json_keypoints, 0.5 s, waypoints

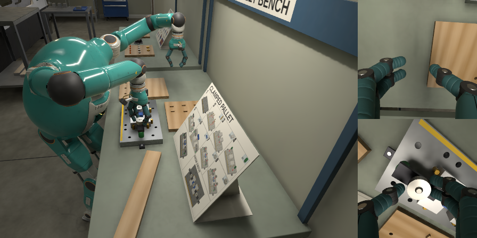R 398 -118 92, 0 1 -100, -90 44 0, 38, tips 0 -28 146, 12 27 147, -12 27 147. L 418 345 176, -1 0 -100, -90 -44 1, 36, tips 0 28 146, 12 -26 146, -12 -26 147. Base. Camera 769 -869 663, -21 80 -56, 96 28 3
{"right": {"points": [398.2, -119.1, 211.9, 424.4, -131.2, 91.9, 372.1, -105.5, 92.0], "thumb": [0.0, -28.3, 145.6], "index": [11.5, 27.0, 146.6], "middle": [-11.5, 27.3, 146.6]}, "left": {"points": [419.2, 345.1, 296.0, 392.8, 332.5, 176.2, 443.1, 357.5, 175.7], "thumb": [0.0, 27.6, 146.1], "index": [11.5, -25.7, 146.3], "middle": [-11.5, -25.6, 146.9]}, "base": [0.0, 0.0, 0.000]}

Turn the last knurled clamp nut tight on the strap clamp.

{"right": {"points": [397.5, -116.3, 211.6, 421.7, -99.3, 91.7, 373.9, -132.8, 91.5], "thumb": [0.0, -27.6, 145.6], "index": [11.5, 26.8, 146.6], "middle": [-11.5, 26.8, 146.5]}, "left": {"points": [419.4, 344.9, 295.9, 392.7, 332.3, 176.2, 443.6, 357.5, 175.7], "thumb": [0.0, 27.7, 146.0], "index": [11.5, -25.8, 146.3], "middle": [-11.5, -25.7, 146.9]}, "base": [0.0, -0.1, 0.000]}
